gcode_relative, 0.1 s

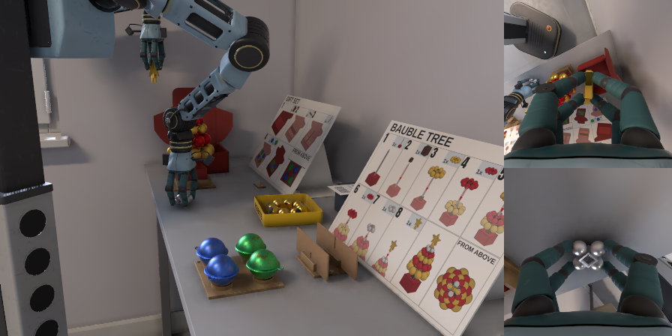R 310 -145 781, 0 0 -100, -94 -33 0, 40, tips 18 -28 130, 19 29 131, -19 29 131, -19 -28 131. L 544 157 1130, -1 0 -100, 92 39 -1, 5, tips 19 12 130, 19 -9 130, -19 -11 130, -19 10 130. Base. Camera -596 -904 1168, 83 49 -25, 51 -86 0

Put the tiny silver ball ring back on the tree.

T1 G91 G1 X0.8 Y0.4 Z6.9 A0.0 B0.0 C0.0 S25.9
T2 G91 G1 X0.0 Y0.0 Z0.0 A0.0 B0.0 C0.0 S0.0
